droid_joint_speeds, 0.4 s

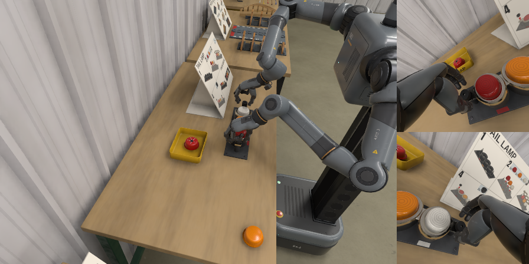R joints 82 48 -96 113 -136 74 -71, 473 -51 75, 0 0 -100, 98 -21 0, 38, tips 17 19 124, 26 74 125, 6 74 124, -13 40 67. L joints -2 42 -29 129 5 -78 54, 475 221 74, 0 0 -100, -99 -15 0, 42, tips 17 -15 124, 26 -74 125, 6 -74 124, -13 -40 67. Torso joints 703. Base. Camera 487 960 767, 15 -72 -68, -97 -23 3

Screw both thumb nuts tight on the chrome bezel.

[0.00, 0.00, 0.00, 0.01, 0.00, 0.01, 0.00, 0.61, 0.001, 0.004, 0.001, 0.000, 0.000, 0.000, 0.000, -0.004, 0.000, 0.000, 0.000, 0.000, -0.01, 0.00, 0.01, 0.01, 0.00, 0.00, 0.01, 0.61, 0.002, -0.013, 0.000, -0.002, 0.002, 0.000, 0.000, 0.003, 0.000, 0.000, 0.000, 0.000, 0.000, 0.000, 0.000, 0.002]
